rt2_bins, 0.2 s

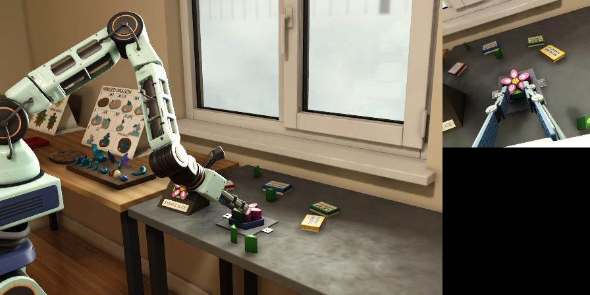R 456 -346 870, 77 -2 -64, -3 -100 0, 34. Base. Camera -398 -1093 1343, 71 66 -27, 67 -74 -4

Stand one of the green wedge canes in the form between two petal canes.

0 128 128 128 128 128 128 180 128 128 128
